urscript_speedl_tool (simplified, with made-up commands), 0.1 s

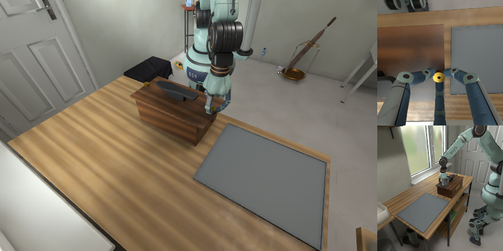R 97 414 483, -1 100 1, 43 1 -90, 18, tips 0 -19 146, 13 8 146, -15 7 147. Base. Camera 561, 1 72 69, 100 -1 0

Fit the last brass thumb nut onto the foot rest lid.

speedl(in_tool([0.000, 0.000, 0.000, -0.02, -0.03, 2.03]), a=5)
rq_move(249)
set_thumb([0.000, 0.000, 0.000])
set_index([0.000, 0.000, 0.000])
set_middle([0.000, 0.000, 0.000])
set_base([0.000, 0.000, 0.00])
